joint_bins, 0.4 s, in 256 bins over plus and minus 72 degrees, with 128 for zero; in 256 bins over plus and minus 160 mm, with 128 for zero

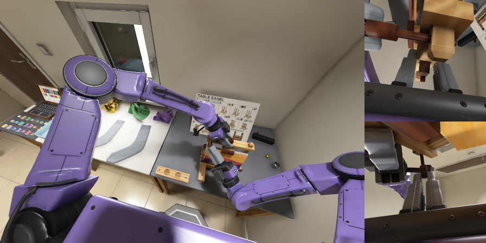R joints 93 34 28 127 -113 110 -145, 390 -47 307, 64 66 39, 2 50 -87, 10. L joints 122 11 52 100 -18 -26 -43, 452 -118 306, 1 -65 -76, 100 0 1, 31. Torso joints 816. Base. Camera 121 18 788, 63 15 -76, 23 -97 0

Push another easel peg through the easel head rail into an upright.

129 127 129 125 130 128 131 0 128 128 128 128 128 128 128 0 128 128 128 128
